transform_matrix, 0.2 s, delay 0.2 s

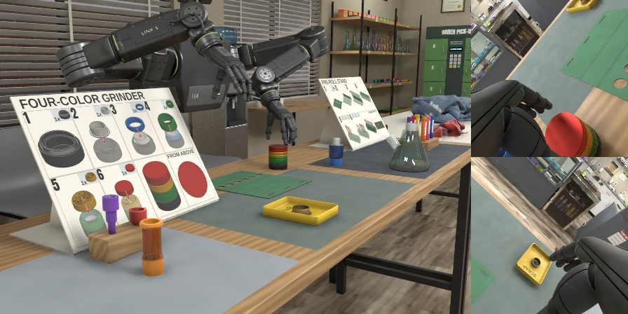R 457 -339 248, 0 0 -100, 100 0 0, 81, tips 13 -10 103, 18 89 104, 3 89 105, -11 90 102, -24 88 86. L 375 31 95, -3 0 -100, -95 30 2, 73, tips 12 5 104, 17 -80 107, 3 -83 105, -10 -83 102, -23 -83 89. Base. Camera 1129 -1309 319, -55 81 -18, 83 56 0
right matrix: 0.000 1.000 -0.003 0.457 1.000 0.000 -0.001 -0.339 -0.001 -0.003 -1.000 0.248; gripper: 0.081; thumb: 0.013 -0.010 0.103; index: 0.018 0.089 0.104; middle: 0.003 0.089 0.105; ring: -0.011 0.090 0.102; little: -0.024 0.088 0.086
left matrix: -0.302 -0.953 -0.025 0.375 -0.953 0.302 -0.004 0.031 0.012 0.023 -1.000 0.095; gripper: 0.073; thumb: 0.012 0.005 0.104; index: 0.017 -0.080 0.107; middle: 0.003 -0.083 0.105; ring: -0.010 -0.083 0.102; little: -0.023 -0.083 0.089
base: 0.000 0.000 0.000

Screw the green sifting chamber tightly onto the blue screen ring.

right matrix: 0.000 1.000 -0.003 0.456 1.000 0.000 0.001 -0.340 0.001 -0.003 -1.000 0.247
left matrix: 0.681 -0.732 -0.002 0.377 -0.732 -0.681 0.005 0.031 -0.005 -0.002 -1.000 0.096; gripper: 0.074; thumb: 0.013 0.004 0.104; index: 0.018 -0.085 0.105
